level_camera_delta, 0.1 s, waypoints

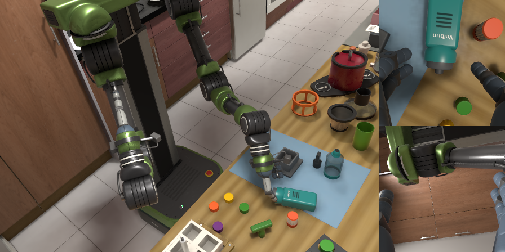R -276 559 692, -30 2 96, -7 100 -4, 126, tips 0 -75 146, 12 74 147, -12 74 147. L 155 901 660, 33 94 -10, -30 0 -95, 77, tips 0 48 146, 12 -47 147, -12 -47 147. Base. Camera 1745, -10 66 74, 99 15 0

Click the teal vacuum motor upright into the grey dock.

R500500500499500500500 L505537499500500500487t500494500i500505500m500505500 B500500500
